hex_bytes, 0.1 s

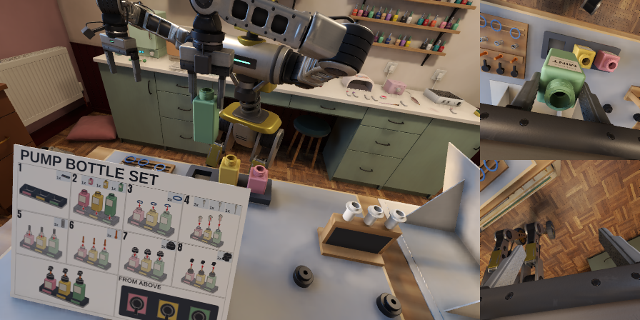R -382 283 799, 0 100 0, -89 0 46, 110. L -58 226 514, 0 100 0, 99 0 -16, 55. Base. Camera 533, 7 62 78, 99 -11 0

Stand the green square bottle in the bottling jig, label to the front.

8008008008008008000007FD7D98FE7EA80A7D785E800800800
